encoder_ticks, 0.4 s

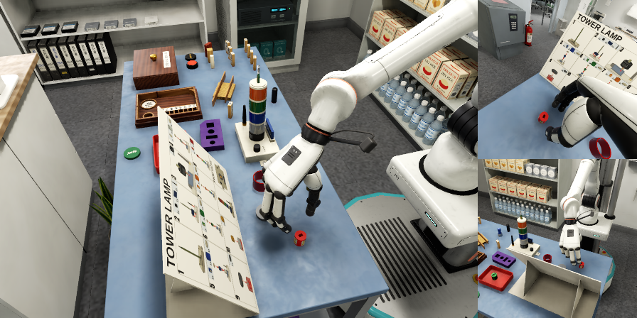R joints 4 4 120 26 37 -47, 577 70 74, -14 18 -97, 97 21 -10, 50, tips 21 31 177, 34 102 178, 9 103 178, -14 57 93, -30 55 85. Torso joints 355. Base. Camera 806 457 710, -16 -68 -71, -97 25 -2
2089,2096,3414,2339,2469,1514,50,21,31,177,34,102,178,9,103,178,-14,57,93,-30,55,85,355,0,0,2048

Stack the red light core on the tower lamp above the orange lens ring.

2160,2113,3446,2573,2511,1254,45,21,34,177,34,100,178,9,100,178,-14,57,93,-30,55,85,355,0,0,2048
